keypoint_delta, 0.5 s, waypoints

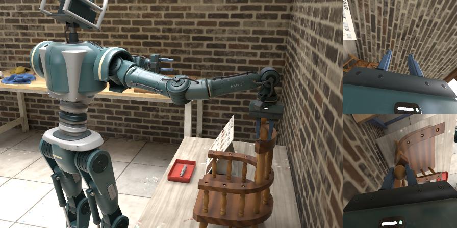R 324 438 1060, 1 100 0, -94 1 33, 29. L 0 337 1894, 96 0 -30, 0 -100 0, 44. Base. Camera 965, 0 32 95, 100 0 0

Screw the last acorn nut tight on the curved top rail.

R500500500454500496546500504 L500500500 B500500500
